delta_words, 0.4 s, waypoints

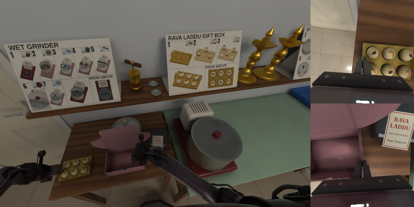R -68 728 255, -4 98 20, 98 0 19, 5. L -552 771 203, -7 95 30, 98 0 22, 2. Base. Head -9 46. Camera 1601, 0 72 69, 100 0 0

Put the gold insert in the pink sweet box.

R right 0 tipaway 0 close 5 L right 5 up 75 tipaway 0 close 2 B500500500
